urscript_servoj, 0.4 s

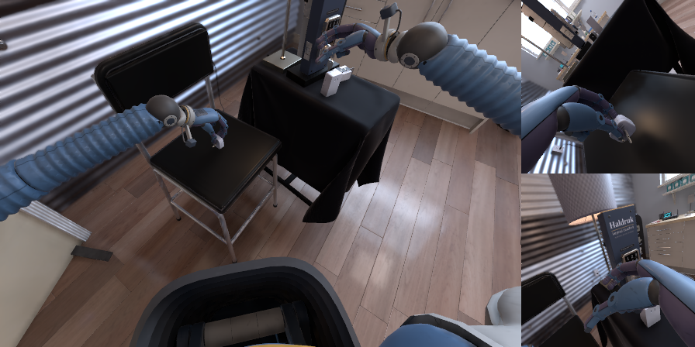R joints 53 73 -37 123 57 -35 94, 726 -307 966, 35 80 -48, 93 -35 10, 71, tips 15 -2 142, 24 84 142, 6 85 142, -9 32 70. L joints 67 40 -69 108 58 -47 5, 731 24 676, 16 -14 -98, -50 84 -20, 19, tips 15 -27 145, 24 -62 143, 6 -60 143, -10 -36 58. Torso joints 221. Camera 144 -17 1249, 57 -13 -81, -18 -98 3
servoj([0.9283, 1.2769, -0.6532, 2.1394, 0.9908, -0.6176, 1.6467]) # right
rq_move(99) # right
set_thumb([0.015, -0.002, 0.142]) # right
set_index([0.024, 0.084, 0.142]) # right
set_middle([0.006, 0.085, 0.142]) # right
set_ring([-0.009, 0.032, 0.070]) # right
servoj([1.1620, 0.6972, -1.2125, 1.8871, 1.0177, -0.8211, 0.0824]) # left
rq_move(214) # left
set_thumb([0.015, -0.027, 0.145]) # left
set_index([0.024, -0.062, 0.143]) # left
set_middle([0.006, -0.060, 0.143]) # left
set_ring([-0.010, -0.036, 0.058]) # left
set_torso([0.221])

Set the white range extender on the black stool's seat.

set_index([0.024, 0.085, 0.142]) # right
servoj([1.1569, 0.6953, -1.2139, 1.8816, 1.0148, -0.8157, 0.0788]) # left
rq_move(246) # left
set_thumb([0.017, -0.050, 0.143]) # left
set_index([0.022, -0.049, 0.138]) # left
set_middle([0.006, -0.047, 0.136]) # left
